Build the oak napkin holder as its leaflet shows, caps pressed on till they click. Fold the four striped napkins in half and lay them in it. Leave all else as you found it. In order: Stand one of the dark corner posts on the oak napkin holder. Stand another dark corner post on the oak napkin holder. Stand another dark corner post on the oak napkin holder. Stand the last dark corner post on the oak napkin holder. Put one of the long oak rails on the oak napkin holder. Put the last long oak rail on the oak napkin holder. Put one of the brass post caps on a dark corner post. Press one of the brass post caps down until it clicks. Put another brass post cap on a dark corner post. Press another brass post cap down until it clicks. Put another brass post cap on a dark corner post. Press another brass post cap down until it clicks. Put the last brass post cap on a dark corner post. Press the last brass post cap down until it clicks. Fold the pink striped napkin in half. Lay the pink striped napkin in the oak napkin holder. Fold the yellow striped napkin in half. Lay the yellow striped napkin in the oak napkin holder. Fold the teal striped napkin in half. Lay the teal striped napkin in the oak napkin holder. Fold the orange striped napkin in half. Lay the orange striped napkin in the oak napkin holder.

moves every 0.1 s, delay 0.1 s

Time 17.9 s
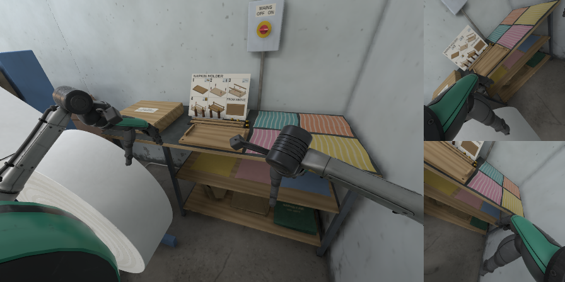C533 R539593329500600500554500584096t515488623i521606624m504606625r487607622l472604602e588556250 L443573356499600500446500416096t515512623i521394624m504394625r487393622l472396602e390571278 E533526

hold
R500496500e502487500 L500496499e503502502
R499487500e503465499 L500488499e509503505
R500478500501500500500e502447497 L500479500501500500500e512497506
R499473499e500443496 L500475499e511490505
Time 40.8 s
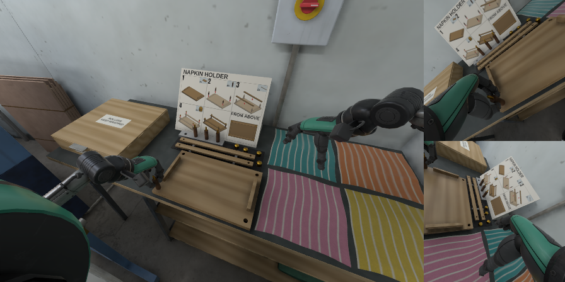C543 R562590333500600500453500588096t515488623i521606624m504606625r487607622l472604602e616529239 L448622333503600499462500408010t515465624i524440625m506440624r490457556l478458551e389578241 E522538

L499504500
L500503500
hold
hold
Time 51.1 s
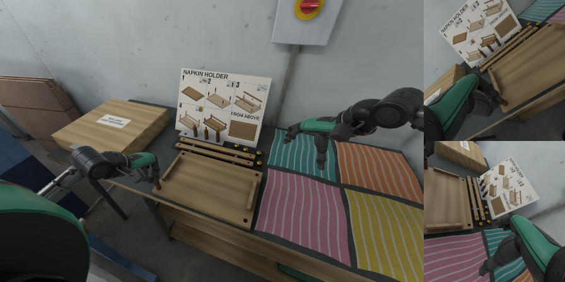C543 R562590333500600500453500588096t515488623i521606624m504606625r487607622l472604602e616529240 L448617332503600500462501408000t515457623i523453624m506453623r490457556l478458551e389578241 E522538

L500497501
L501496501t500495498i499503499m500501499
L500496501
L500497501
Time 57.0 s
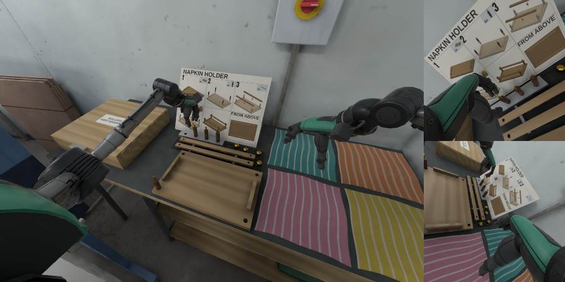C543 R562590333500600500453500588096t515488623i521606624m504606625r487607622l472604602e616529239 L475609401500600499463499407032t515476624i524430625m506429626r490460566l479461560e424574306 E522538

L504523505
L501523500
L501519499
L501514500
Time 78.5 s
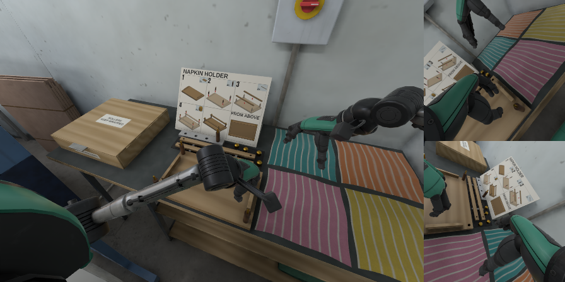C543 R562590333500600500453500588096t515488623i521606624m504606625r487607622l472604602e616529239 L518607315500600499436499423032t515477624i524430625m507430625r490460566l478461560e426594287 E522538

L491500541500495500500
L492500540501495500500
L492500540501496500500
L491500540501496500500
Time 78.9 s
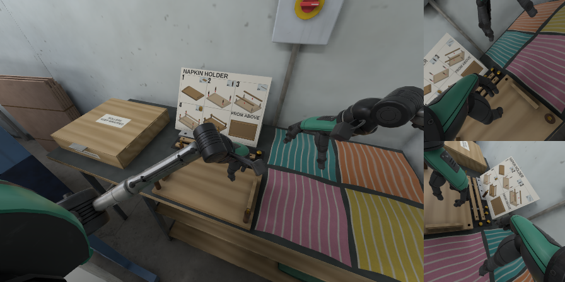C543 R562590333500600500453500588096t515488623i521606624m504606625r487607622l472604602e616529239 L515607332500600499442499419032t515477624i524430625m507430625r490460566l478461560e425591290 E522538

L491500541500495500500e500491510
L491500541501495500500
L491500540501495500500
L491500540501495500500
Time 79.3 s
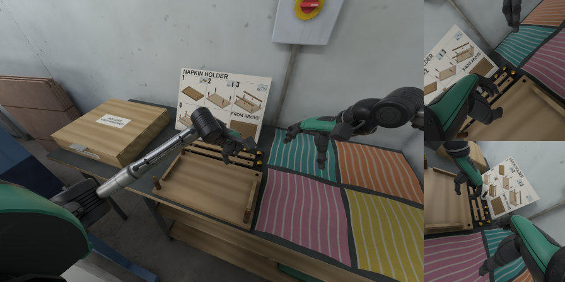C543 R562590333500600500453500588096t515488623i521606624m504606625r487607622l472604602e616529239 L511608349499600499447499415032t515477624i524430625m507430625r490460566l478461560e425588295 E522538

L492499540501495500500
L492499540501496500500
L492500540500496499500
L491500540500495500500
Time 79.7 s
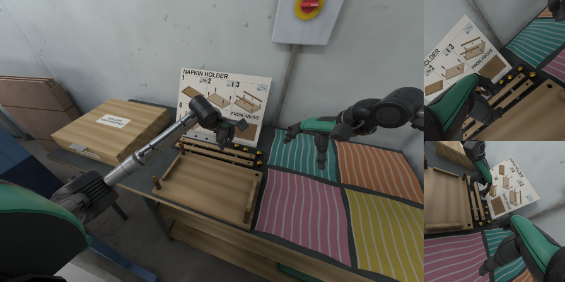C543 R562590333500600500453500588096t515488623i521606624m504606625r487607622l472604602e616529239 L508608363499600499452499412032t515477624i524430625m507430625r490460566l478461560e429585299 E522538

L491500540501495500500
L492500540501495500500
L492500541501496500500
L492503536501496500500
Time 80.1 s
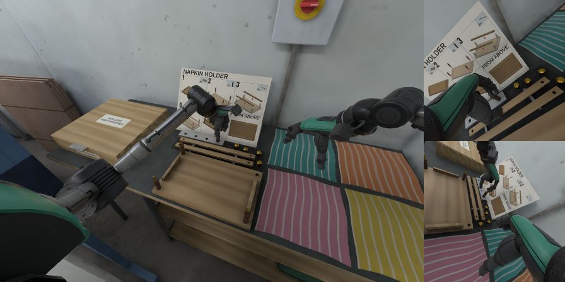C543 R562590333500600500453500588096t515488623i521606624m504606625r487607622l472604602e616529239 L504608382500600499458499409032t515477624i524430625m507430625r490460566l478461560e434582304 E522538

L494511529501496500500
L496519519
L499523508
L500523501
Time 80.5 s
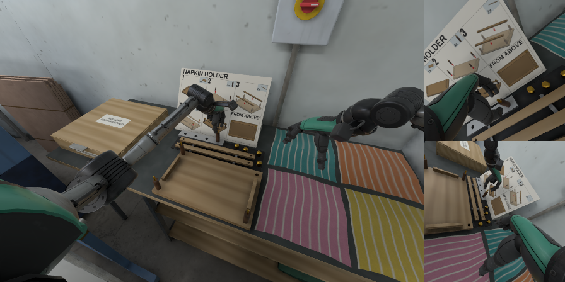C543 R562590333500600500453500588096t515488623i521606624m504606625r487607622l472604602e616529239 L502613393500600499462499407032t515477624i524430625m507430625r490460566l478461560e439579307 E522538

L500520499
L500515500
L500512500
L500509499
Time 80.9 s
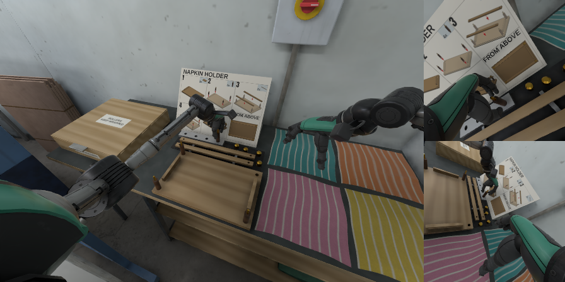C543 R562590333500600500453500588096t515488623i521606624m504606625r487607622l472604602e616529239 L502620393500600499462499407032t515477624i524430625m507430625r490460566l478461560e440581305 E522538

L500506499
L500503500
L500501500
hold
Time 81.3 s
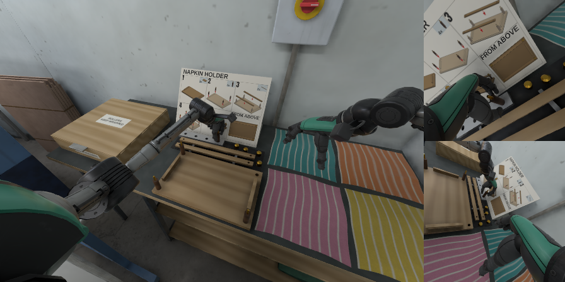C543 R562590333500600500453500588096t515488623i521606624m504606625r487607622l472604602e616529239 L502623393500600500462499407032t515477624i524430625m507430625r490460566l478461560e440582305 E522538

hold
R499500500500500501500
R497499500500500502500
R493499500499501505500
R487498501499502510500
R481497502499503515500
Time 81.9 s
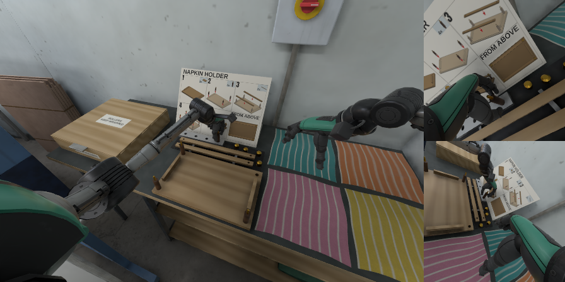C543 R561590333498600500453499588096t515488623i521606624m504606625r487607622l472604602e616530239 L502623393500600500462499407032t515477624i524430625m507430625r490460566l478461560e440582305 E522538

R478494503498505519500
R475491504497506523500
R473487506497508527500
R473483508496510530500
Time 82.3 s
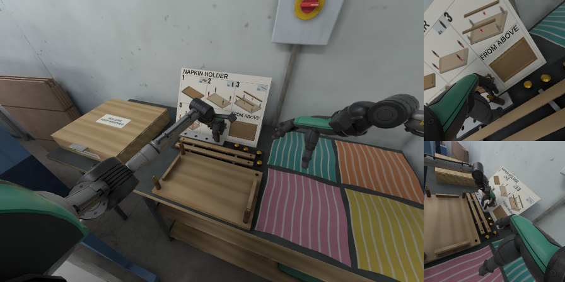C543 R551588334472596498461491592096t515488623i521606624m504606625r487607622l472604602e616534240 L502623393500600500462499407032t515477624i524430625m507430625r490460566l478461560e440582305 E522538

R476478511495512534500
R481473515494514537500
R489470519493516540500e499524497
R499469523492519543500e498525497
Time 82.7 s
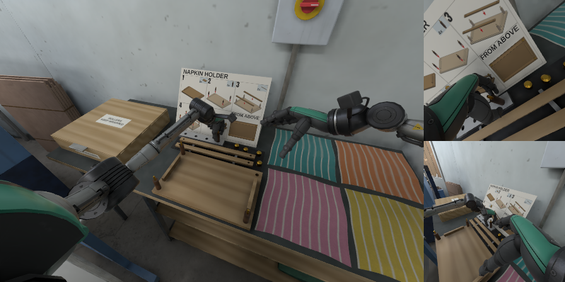C543 R539578339431573500483484597096t515488623i521606624m504606625r487607622l472604602e615542240 L502623393500600500462499407032t515477624i524430625m507430625r490460566l478461560e440582305 E522538

R512470526490522545500e498528494
R527474529488525547500e497530492
R542482531486527548500e496531490
R554491530484529549500e495530489
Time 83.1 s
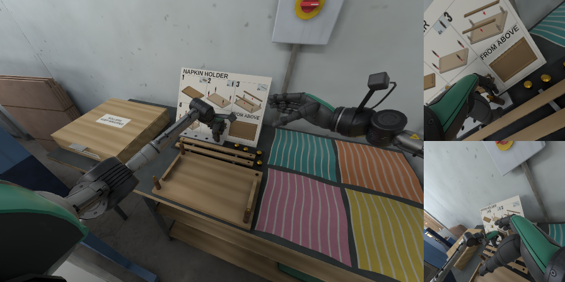C543 R542564350404520520520499598096t515488623i521606624m504606625r487607622l472604602e614553238 L502623393500600500462499407032t515477624i524430625m507430625r490460566l478461560e440582305 E522538

R558498525482528549500e495528488
R552500518482524549500e496522490
R535496511482519548500e497514494
R515491506481513547500e498506498
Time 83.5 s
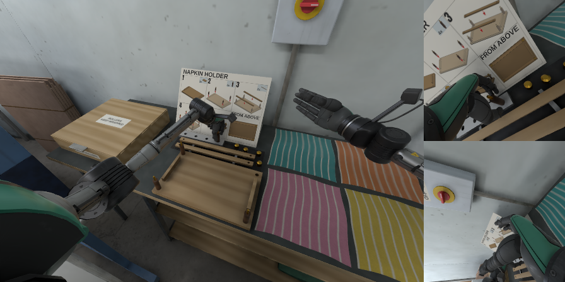C543 R565560362424468556541544580096t515488623i521606624m504606625r487607622l472604602e613563234 L502623393500600500462499407032t515477624i524430625m507430625r490460566l478461560e440582305 E522538

R500489502478509548500e499501501
R496493500477507548500e499499503
R501500499474509547500e500497503
R512511498470512548500
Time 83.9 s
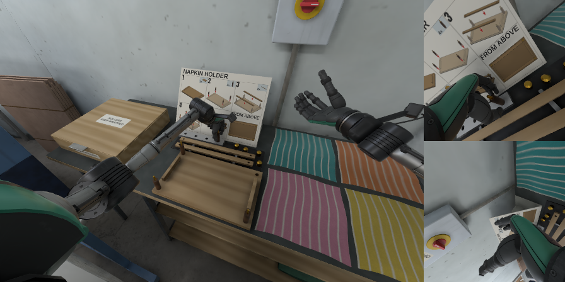C543 R570556364464450579508582556096t515488623i521606624m504606625r487607622l472604602e612564234 L502623393500600500462499407032t515477624i524430625m507430625r490460566l478461560e440582305 E522538

R522524495466516550500e500498502
R529537490462521552500e499501501
R529548484459524553500e498503502
R527553478459527550500e497504502
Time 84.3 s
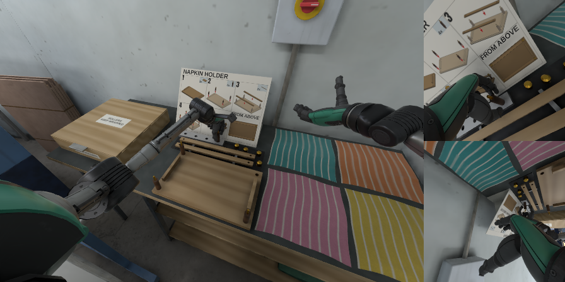C543 R580567363511485598453586519096t515488623i521606624m504606625r487607622l472604602e612564234 L502623393500600500462499407032t515477624i524430625m507430625r490460566l478461560e440582305 E522538

R522552473461528546500e496506502
R516548470463528541500e496507502
R511542469465527536500
R507535469468525532500
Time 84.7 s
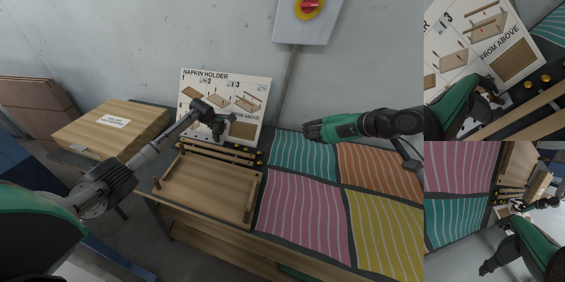C543 R590590351534554577411545508096t515488623i521606624m504606625r487607622l472604602e611566235 L502623393500600500462499407032t515477624i524430625m507430625r490460566l478461560e440582305 E522538

R503528470471523528500
R499522471473520525500
R497515474475517521500
R496511478478515518500e496506502
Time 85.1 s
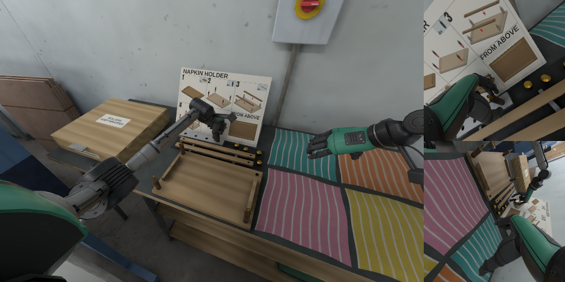C543 R590604337522591535405513527096t515488623i521606624m504606625r487607622l472604602e610568235 L502623393500600500462499407032t515477624i524430625m507430625r490460566l478461560e440582305 E522538

R496508481482512515500e496506501
R497505485486509511500e497505500
R498502489489507508500
R498502492492504505500
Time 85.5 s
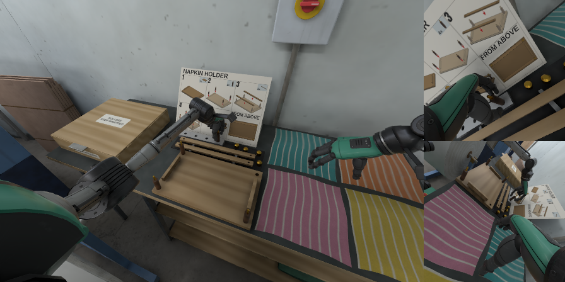C543 R588607327505600507409501542096t515488623i521606624m504606625r487607622l472604602e609570235 L502623393500600500462500407032t515477624i524430625m507430625r490460566l478461560e440582305 E522538

R499500496496502503500
hold
hold
hold
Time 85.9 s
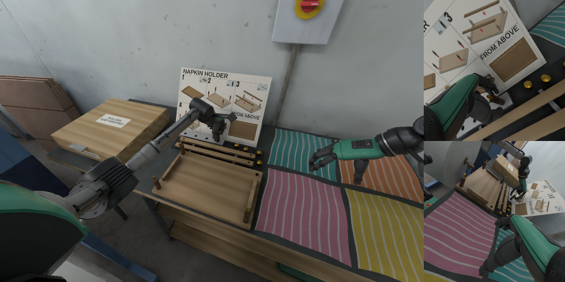C543 R588608325500600500411500546096t515488623i521606624m504606625r487607622l472604602e609570235 L502623393500600500462499407032t515477624i524430625m507430625r490460566l478461560e440582305 E522538

Lt500495500i500504500m500505500
R500500500 Lt500490500i500510500m500510500
Lt500497500i500501500m500501500
Lt501493499i499503499m499502499r500500498l501499498
Lt500499500i500503500m500503500r500500501l501500500
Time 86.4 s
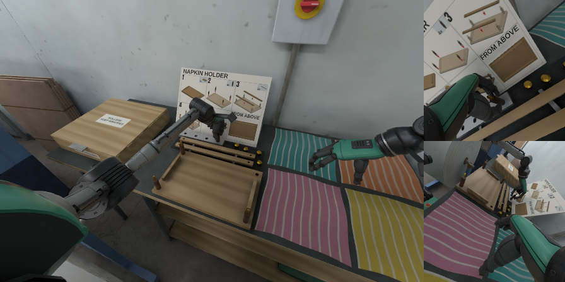C543 R588608325500600500411500546096t515488623i521606624m504606625r487607622l472604602e609570235 L502623393500600500462499407020t515470624i524435625m507435625r490460566l478461560e440582305 E522538

Lt500497500i500504500m500504500r500500501
Li500503501m500504501r500500501l500500501
Li500501500m500501500
Lt500496499i500503499m500502499r500500499l500500499
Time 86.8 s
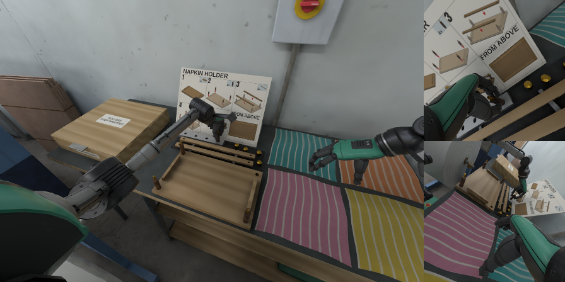C543 R588608325500600500411500546096t515488623i521606624m504606625r487607622l472604602e608570235 L502623393500600500462499407015t515468624i524438626m506438625r490460566l479461560e440582305 E522538

Lt501491497i499505498m500505498r500500497l500500497
Lt501487496i499506498m500506497l501500497
Lr500500497
Li499506498r500500497l501499497
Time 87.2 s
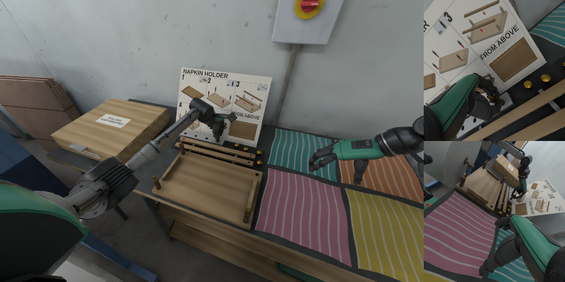C543 R588608325500600500411500546096t515488623i521606624m504606625r487607622l472604602e608570235 L502623393500600500462499407011t516466623i523440625m507440625r490460563l479461557e440582305 E522538

hold
Lr500500497
Lr500500497l500500498
hold
L500499500r500499497l500500498
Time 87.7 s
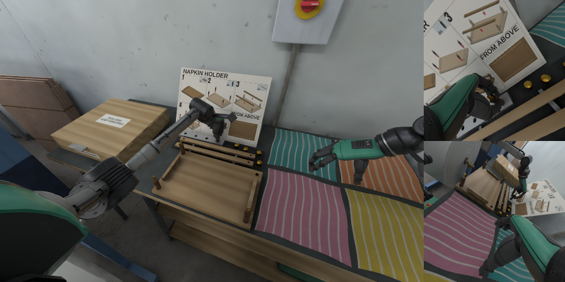C543 R588608325500600500411500546096t515488623i521606624m504606625r487607622l472604602e608570235 L502623393500600500462499407011t516466623i524440625m507440624r490460560l479460554e440582305 E522538

L500497500
L500494500
L500491500r500499499l500499499
L500489500
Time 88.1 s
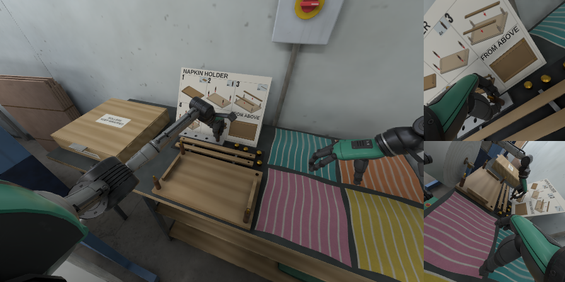C543 R588608325500600500411500546096t515488623i521606624m504606625r487607622l472604602e608570235 L502622393500600500462499407011t516466623i524440625m507440624r490459557l479460552e440581305 E522538

L500487499
L500484496r499499499l500499499
L501480491
L505481485500501500500
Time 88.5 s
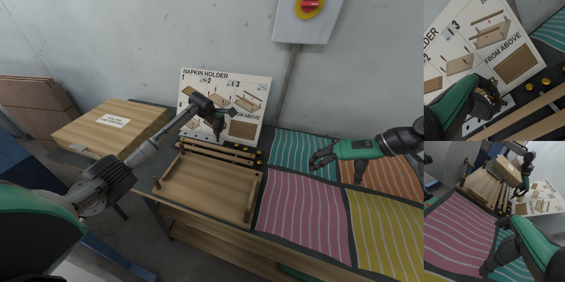C543 R588608325500600500411500546096t515488623i521606624m504606625r487607622l472604602e608570235 L502618393500600500462500407011t516466623i524440625m507440624r490459557l478459552e439580306 E522538

L512488479500504500500
L517495475500506500500e496503496
L519499474500506500500e497503496
L519500475499506500500
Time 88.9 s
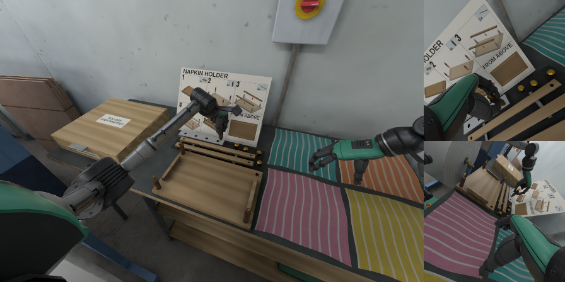C543 R588608325500600500411500546096t515488623i521606624m504606625r487607622l472604602e609570235 L506612385500600500458500409011t516466623i524440625m507440624r490458556l478458551e437582304 E522538

L519501475499506500500
L520499475500506500500
L520499475500506500500
L519500475500506500500
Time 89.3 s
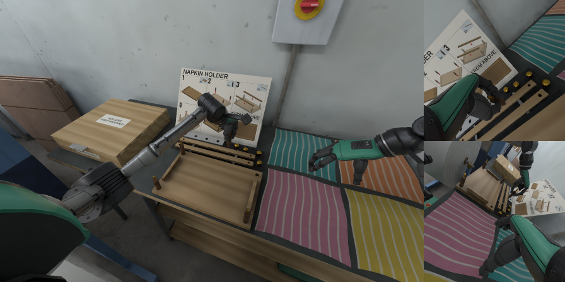C543 R588608325500600500411500546096t515488623i521606624m504606625r487607622l472604602e608570235 L514612374500600500451500413011t516466623i524440625m507440624r490458556l478458551e437584303 E522538

L519500475499505500500
L519499475499505500500
L519499475500506500500
L519500475500506500500
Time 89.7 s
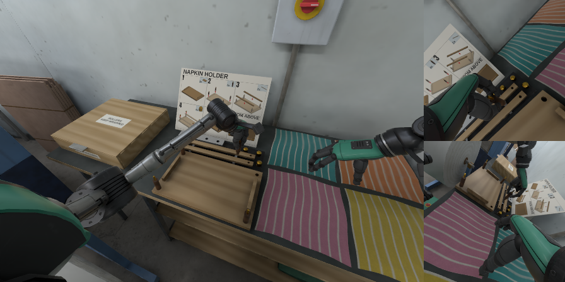C543 R588608325500600500411500546096t515488623i521606624m504606625r487607622l472604602e608570235 L522612364500600500444500417011t516466623i523440625m507440624r490458556l478458551e439586301 E522538

L519500474500506500500
L519499474499506499500
L519499475500506499500
L517502478500505500500
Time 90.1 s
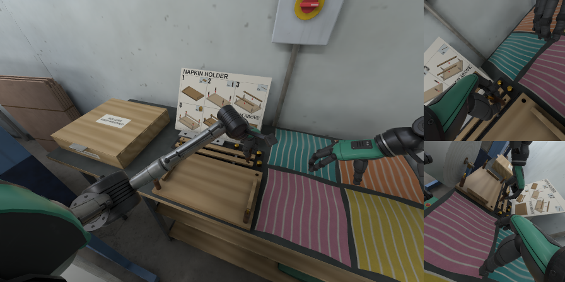C543 R588608325500600500411500546096t515488623i521606624m504606625r487607622l472604602e608570235 L530612354500600500437500422011t516466623i524440625m507440624r490458556l478458551e442588299 E522538

L513505483500504500500
L508507489
L505508494
L504508497
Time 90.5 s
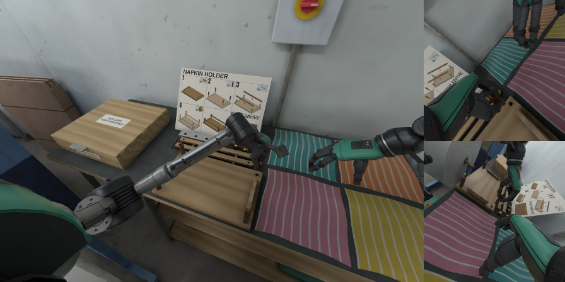C543 R588608325500600500411500546096t515488623i521606624m504606625r487607622l472604602e608570235 L536614346500600500433500426011t516466623i524440625m507440624r490458556l478458551e444590298 E522538

L503507498
L502505498
L501504498
hold
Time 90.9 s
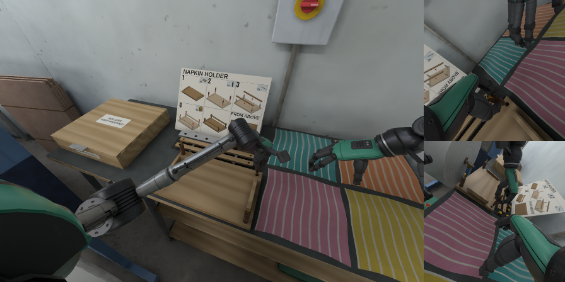C543 R588608325500600500411500546096t515488623i521606624m504606625r487607622l472604602e608570235 L537617345500600500433500426011t516466623i524440625m507440624r490458556l478458551e445591297 E522538

L501501499
hold
hold
hold
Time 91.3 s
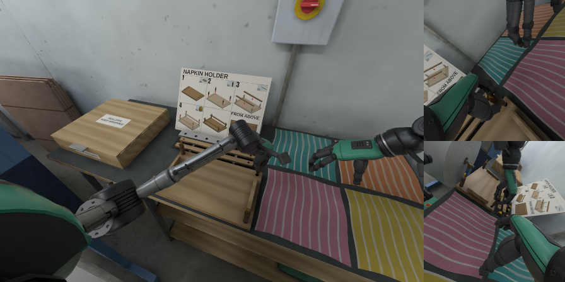C543 R588608325500600500411500546096t515488623i521606624m504606625r487607622l472604602e608570235 L538617345500600500433500426011t516466623i524440625m507440624r490458556l478458551e445591297 E522538

L499500500
L499501501499500500500
L500503501497500500500
L500504501497500500500
L500504501498500500500
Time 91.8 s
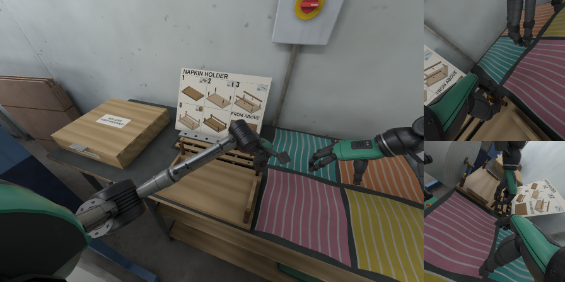C543 R588608325500600500411500546096t515488623i521606624m504606625r487607622l472604602e608570235 L537618345500600498433499426011t516466623i523440625m507440624r490458556l478458551e445591297 E522538

L500504500
L500504500
L499504500
L499504500
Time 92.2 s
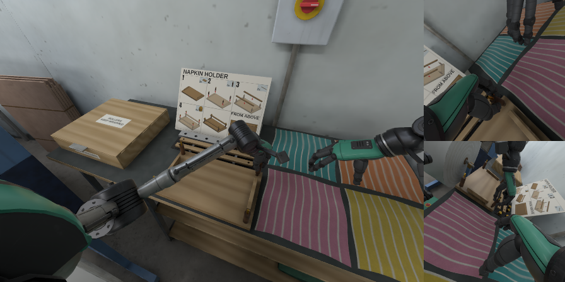C543 R588608325500600500411500546096t515488623i521606624m504606625r487607622l472604602e608570235 L538620345500600496433497426011t516466623i524440625m507440624r490458556l478458551e445591296 E522538

L500505500t499489497m499505499r500499500
L500506500
L500506499
L500505499
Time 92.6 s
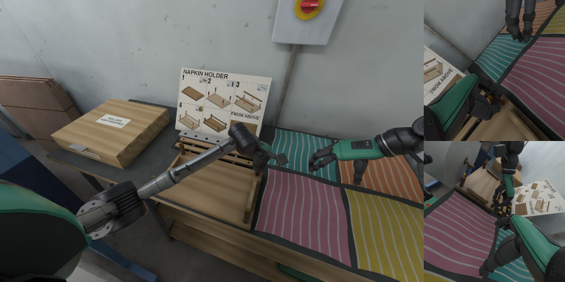C543 R588608325500600500411500546096t515488623i521606624m504606625r487607622l472604602e608570235 L537622345500600496433497426010t515465623i523440625m506439625r490457556l478458551e445591296 E522538

L500503500
hold
L500502500
hold
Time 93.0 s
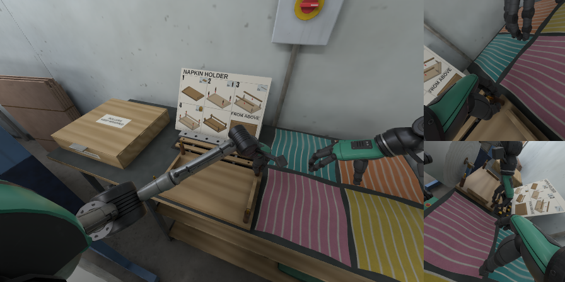C543 R588608325500600500411500546096t515488623i521606624m504606625r487607622l472604602e609570235 L538623345500600496433498426010t514465624i523440625m506440625r490457556l478458551e445592296 E522538

R500500500
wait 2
Lt501495499i500502500m500503499
Lt500500499i500501500m500501500
Lt500501500i500499500m500499500
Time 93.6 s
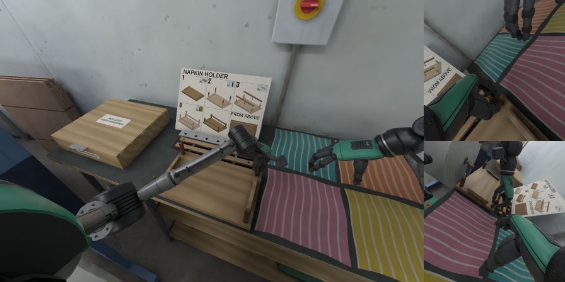C543 R588608325500600500411500546096t515488623i521606624m504606625r487607622l472604602e609570235 L538623345500600497433498426010t514465624i524440625m506440625r490457556l478458551e445592296 E522538

Lt500501500i500498500m500498500
Lt500501500i500497500m500497500
Lt500502500i500497500m500497500
Lt500503500i500497500m500497500
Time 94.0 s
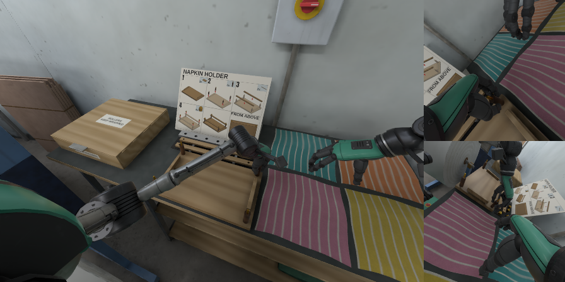C543 R588608325500600500411500546096t515488623i521606624m504606625r487607622l472604602e608570235 L537624345500600496433497426015t514468624i524438625m506438625r490457556l478458551e445592295 E522538

Lt500503500m500497500r500502502l500501501
Lt501503500i500498500r500501504l501502505
Lr500503505l500502504
Lt501502501r500501506l501502504
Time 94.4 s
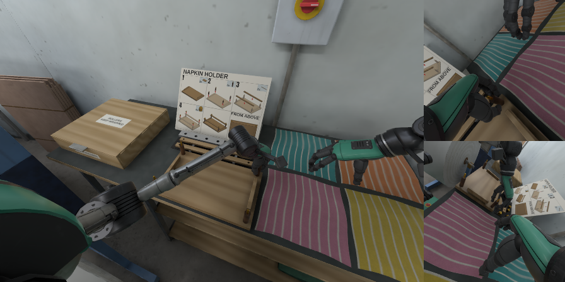C543 R588608325500600500411500546096t515488623i521606624m504606625r487607622l472604602e608570235 L537624345500600496433497426021t514471624i524435625m506434625r490459558l478459552e445592295 E522538

Ll501501504
Li500499501r500500504l501500504
hold
Lr500500502l500500502
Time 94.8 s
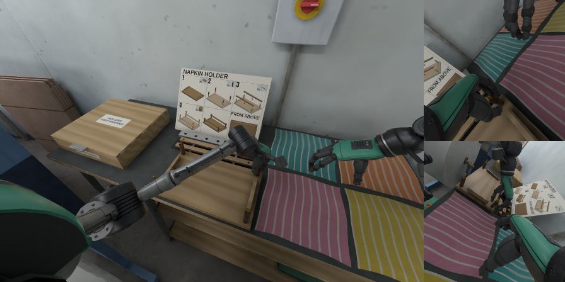C543 R588608325500600500411500546096t515488623i521606624m504606625r487607622l472604602e608570235 L537624345500600496433497426024t515473625i524435625m506434625r490460563l479461557e445592295 E522538

L499498500
L499495500
L500490500
L500486500
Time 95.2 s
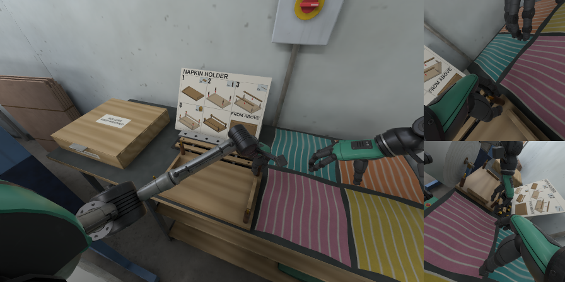C543 R588608325500600500411500546096t515488623i521606624m504606625r487607622l472604602e608570235 L537623345500600496433497426024t515473625i524434626m506434625r490460566l479461560e445592296 E522538

L500482500
L499478500
L497476502500499500500
L492477506500498500500
